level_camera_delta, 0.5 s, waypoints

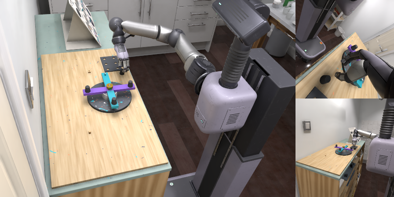R -39 824 1111, 0 100 -2, 35 -2 -94, 30, tips 13 18 104, 20 61 105, 5 61 105, -8 34 55. Base. Camera 898, 6 67 74, 100 -9 0

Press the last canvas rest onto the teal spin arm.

R491514531502506500499t499500500i500500500r500500499 B500500500
